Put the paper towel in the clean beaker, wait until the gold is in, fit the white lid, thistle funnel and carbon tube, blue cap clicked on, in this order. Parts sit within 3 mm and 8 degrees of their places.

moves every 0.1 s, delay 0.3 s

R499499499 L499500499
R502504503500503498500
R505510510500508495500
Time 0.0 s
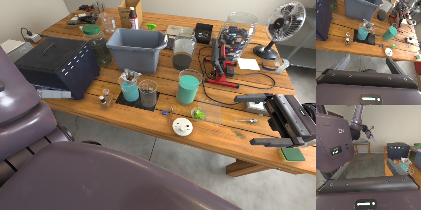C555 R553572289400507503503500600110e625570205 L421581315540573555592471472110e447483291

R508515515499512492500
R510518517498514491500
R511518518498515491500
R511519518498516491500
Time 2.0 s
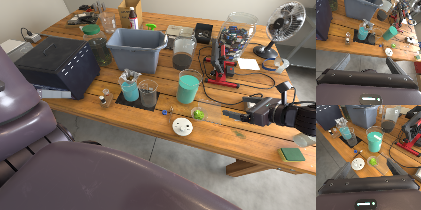C555 R577609325460564565585500552110e625572207 L420581315540573555592472472110e447483291

R507510507495508497500
L500499498
hold
hold
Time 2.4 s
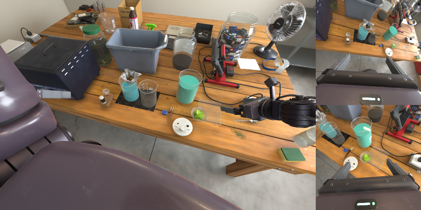C555 R582616331477574563594500534110e623576217 L420581315540573555592471472110e447483291

hold
hold
hold
B500504500
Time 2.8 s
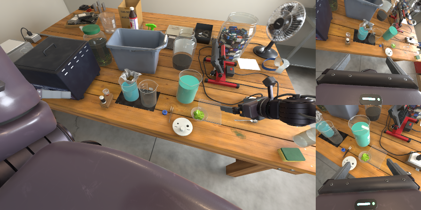C555 R582616331478575563594500533110e623576219 L420581315540573555592471472110e447483291

B499511500
B499519500
B499526500
B498532500
B498538500
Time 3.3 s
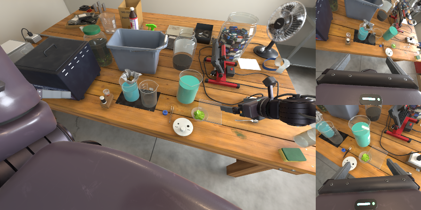C555 R582617331478574563594500533110e622576219 L420580315539573555592472472110e446483292

B498544500
B497549500
B497553500
B497557500
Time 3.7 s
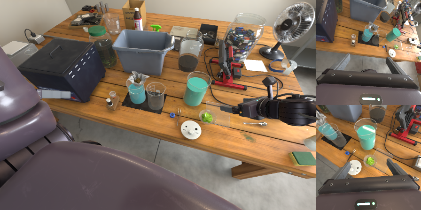C555 R582616331478574563594500533110e623576219 L420581315540573555592471472110e447483291

B497560500
B497562500
B497564500
B496564500
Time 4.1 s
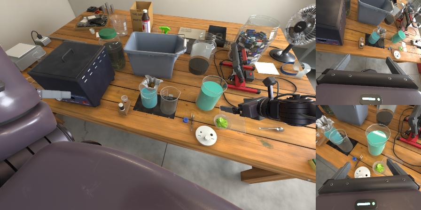C555 R582616331478574563594500533110e623576219 L420580315539573555592472472110e447483291

B496564500
B497563500
B497562500
B497559500
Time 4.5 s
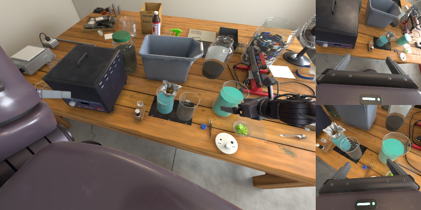C555 R582616331478575563594500533110e623576218 L420581315540573555592471472110e447483291

B497556500
B497552500
B497547500
B498541500
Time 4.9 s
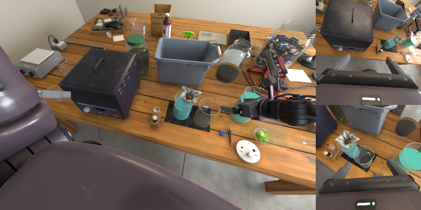C555 R583616331478575563594500533110e624576218 L421581315540573555592471472110e448483291

B498535500
B498529500
B499523500
B499516500
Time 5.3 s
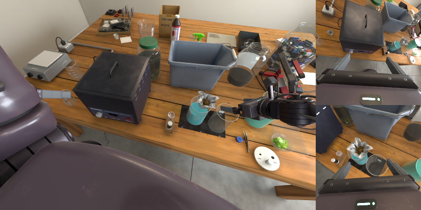C555 R583616331478575563594499533110e624576218 L421581315540573555592471472110e448483291

B499509500
hold
hold
hold
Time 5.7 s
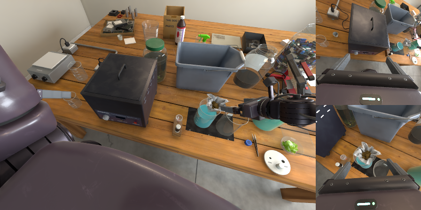C555 R583616331478575563594499533110e624576218 L421581315540573555592471472110e449483291

hold
hold
hold
R500507500
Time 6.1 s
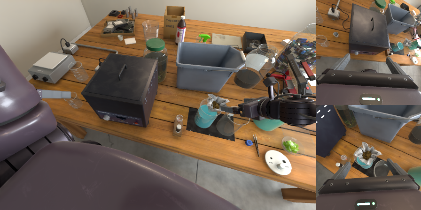C555 R582616331478574563594500533110e623576219 L421580315540573555592472472110e447483291

R503515500
R504517500
R503514501
R501508500
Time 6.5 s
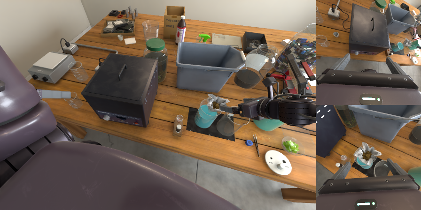C555 R583617331478574563594500533110e623577218 L421581315540573555592471472110e448483291

R500502499
hold
hold
hold
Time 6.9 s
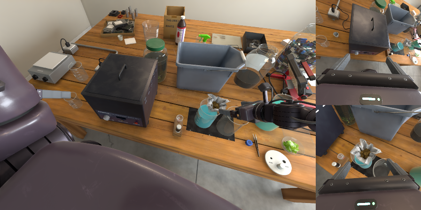C555 R584624332478575563594500533110e622578218 L420581315540573555592471472110e447483291

hold
hold
R500498498
hold
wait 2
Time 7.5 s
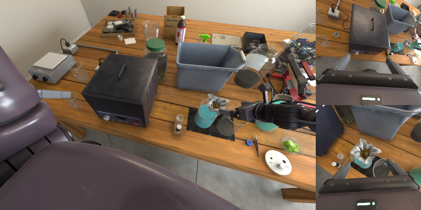C555 R584624332478575563594500533110e622578217 L421581315540573555592471472110e447483291

R495508501502500502500
R490517504503500504500
R489522507503500504500
R490522509
R491521511501500501500
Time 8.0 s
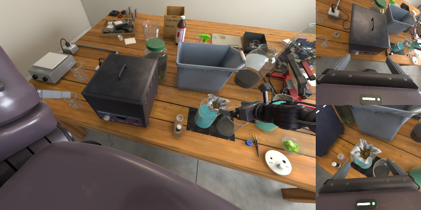C555 R583625332477574564594500533110e622579217 L421581315540573555592471472110e447483291

R493518512
R494514512
R495507512499500500500
R495503512498500499500
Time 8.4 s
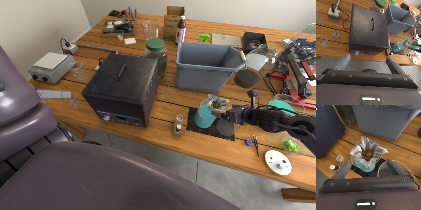C555 R579635336474571566594503533110e619585219 L421581315540573555592471472110e447483291

R495501511497500499500
R497495507493499501500
R499490503488499503500
R500489502484499502500
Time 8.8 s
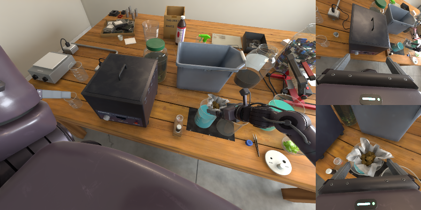C555 R576639342474572565594503533110e617587225 L420581315540573555592471472110e447483291

R499491501482498500500
R499493501482498497500
R499495500483497495500e485475542
R499496499485497494500e485471539
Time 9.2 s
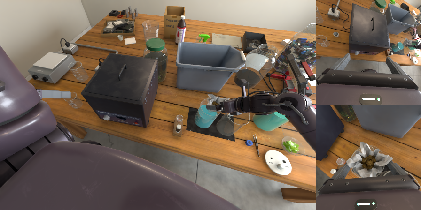C555 R576636345472581551594511533110e615584237 L420581315540573555592471472110e447483291

R500495499487498495500e485472532
R501496499493499497500
R501498499498500499500
hold
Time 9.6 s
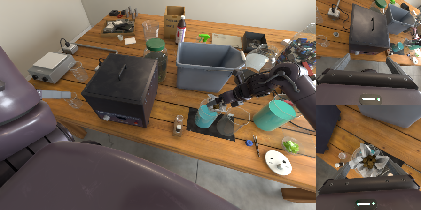C555 R575634345475593528593514534110e609574254 L420581315540573555592471472110e447483291

hold
R500499499500500500495
hold
hold
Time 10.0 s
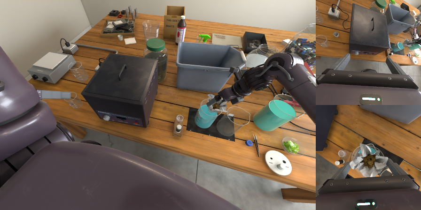C555 R576634345478595521593514533110e607570259 L420581315540573555592471472110e447483291

hold
R500499498501500500495
hold
R501500498500500500495
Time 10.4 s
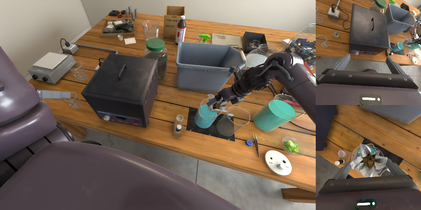C555 R576634345478595521593514533105e606569259 L420581315540573555592471472110e447483291

hold
R500499499500500500495
R500499499
R500499499500500500495
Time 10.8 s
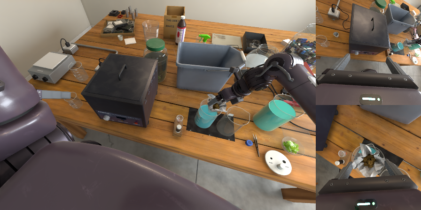C555 R575634345478595522593514533095e606570259 L420581315540573555592471472110e447483291

hold
R500499498500500500495
hold
R501499498500500500495
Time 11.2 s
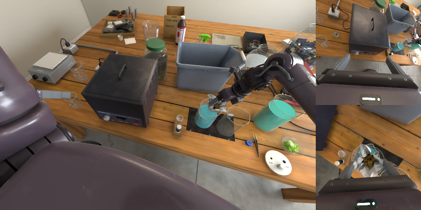C555 R576634345478595521593514533085e606570259 L420581315540573555592471472110e447483291

hold
R500499499501500500495
hold
R500500498500500500495
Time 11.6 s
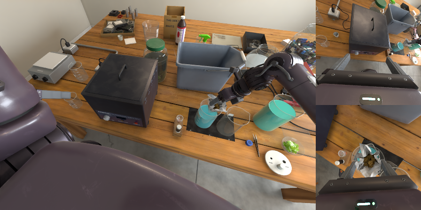C555 R576634345478595521593514533075e606570259 L420581315540573555592471472110e447483291

hold
R500499499500500500497
hold
hold
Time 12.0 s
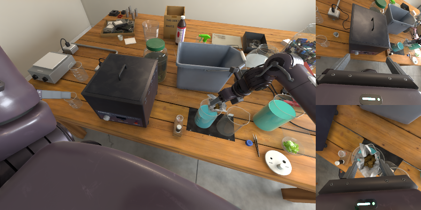C555 R576634345478595522593514533065e607570259 L420581315540573555592471472110e447483291

hold
R500500498500500500495
R500502499
R499505499500500500495e499497502
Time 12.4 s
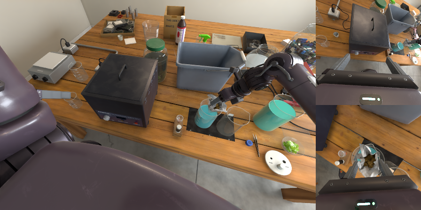C555 R575634345478595522593514533062e606570259 L420581315540573555592471472110e447483291

R499506499e500496502
R499505500500500500495e499496502
hold
R500500499501500500497
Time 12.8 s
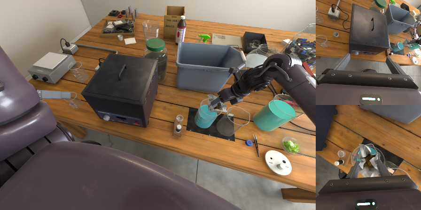C555 R575635345478595521593514533052e606569259 L420581315540573555592471472110e447483291

hold
R500499498500500500495
hold
R500499499500500500495
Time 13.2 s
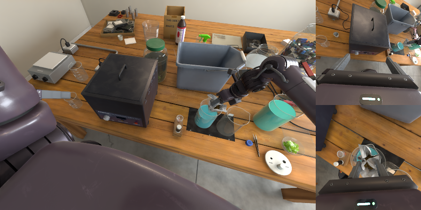C555 R575637346478595522593514534044e607568259 L420581315540573555592471472110e447483291

hold
R501499498500500500495
hold
R500499498500500500495
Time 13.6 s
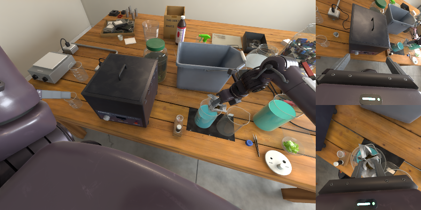C555 R575636346478595522593514533034e607568259 L420581315540573555592471472110e447483291

hold
R500499499500500500495
hold
R500500499500500500495
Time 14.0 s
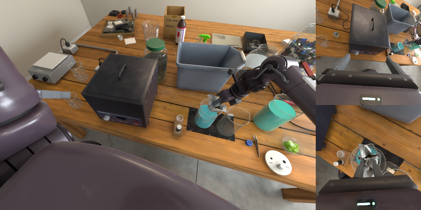C555 R575636346478595521593514533024e607568259 L420581315540573555592471472110e447483291

hold
R500499498501500500495
hold
R501499498500500500497
